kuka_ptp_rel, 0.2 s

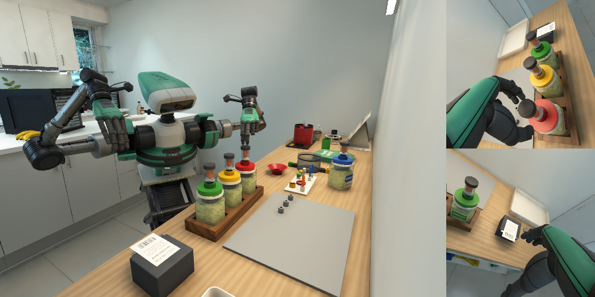R joints 101 63 -32 120 -88 110 -144, 424 -241 319, 1 -1 -100, 96 27 0, 96, tips 15 -12 123, 21 106 124, 4 106 125, -13 107 122, -28 104 102. L joints 146 87 -90 127 110 -84 13, 401 252 263, 1 0 -100, -84 55 -1, 48, tips 15 -15 124, 24 -78 125, 6 -79 125, -10 -41 65, -21 -39 59. Torso joints 145. Base. Camera 1198 -263 491, -86 44 -27, 46 89 -1

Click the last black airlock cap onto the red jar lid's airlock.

R: PTP_REL {A1 -0.13, A2 0.07, A3 -0.01, A4 -0.10, A5 -0.05, A6 -0.11, A7 -0.16}
L: PTP_REL {A1 -0.07, A2 2.54, A3 0.58, A4 1.57, A5 0.43, A6 -0.74, A7 -0.78}
L: GRIP(48.6)
L: SET_ring({ring_x 0.0, ring_y 1.0, ring_z 0.5})
